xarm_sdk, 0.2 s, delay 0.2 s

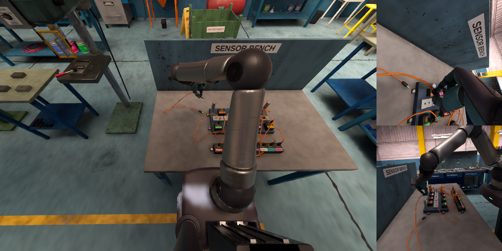R 585 81 217, -21 -34 -92, 85 -53 0, 4, tips 17 34 124, 16 59 125, 7 45 64, -11 42 57, -22 42 52. Base. Head 0 57. Camera 13 155 763, 54 0 -84, 0 -100 0
arm.set_servo_cartesian([585.2, 81.3, 217.3, 179.9, 23.7, 58.0])
arm.set_gripper_position(31)
arm.move_thumb(16.8, 33.5, 124.0)
arm.move_index(15.7, 59.1, 125.3)
arm.move_middle(6.7, 45.0, 64.1)
arm.move_ring(-10.5, 42.1, 57.0)
arm.move_little(-21.9, 41.8, 52.2)
base.move(0.0, 0.0, 0.0)
head.move(0.0, 57.3)

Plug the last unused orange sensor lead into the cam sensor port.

arm.set_servo_cartesian([585.1, 82.3, 217.1, 179.9, 23.7, 57.9])
arm.set_gripper_position(4)
arm.move_thumb(17.4, 39.1, 122.7)
arm.move_index(16.8, 52.0, 123.2)
arm.move_middle(6.6, 44.6, 64.4)
arm.move_ring(-10.2, 41.9, 57.1)
arm.move_little(-21.3, 40.9, 52.8)
base.move(0.0, -3.2, 0.0)
